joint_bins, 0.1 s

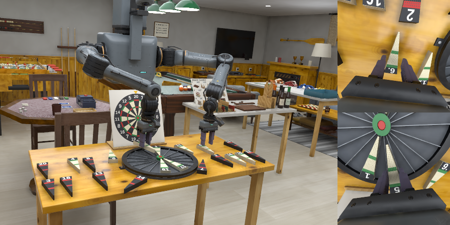R joints 86 12 -111 103 -71 -4 -17, 366 -30 69, -7 -2 -100, 31 -95 0, 31. L joints 92 58 -122 110 -61 -9 -41, 402 329 53, 0 0 -100, 0 -100 0, 43. Torso joints 765. Base. Camera 1705 -656 586, -85 48 -23, 47 88 7

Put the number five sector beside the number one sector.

128 128 128 128 128 128 128 73 128 128 128 128 128 128 128 115 128 128 128 128
